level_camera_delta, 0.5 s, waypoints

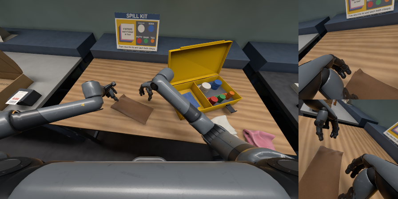R -24 536 401, -11 97 -23, -67 10 74, 52, tips 17 12 124, 27 81 124, 6 81 124, -13 40 67. L -225 533 399, 34 94 4, 47 -14 -87, 52, tips 16 -12 123, 27 -80 125, 6 -81 124, -13 -40 67. Base. Head 0 55. Camera 660, 0 82 57, 100 0 0

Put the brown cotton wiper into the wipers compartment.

R421567508510444511501t500500500i500500500m500500500r500500501 L566568440507450524499t500500500i500500500r500500500 B500500500
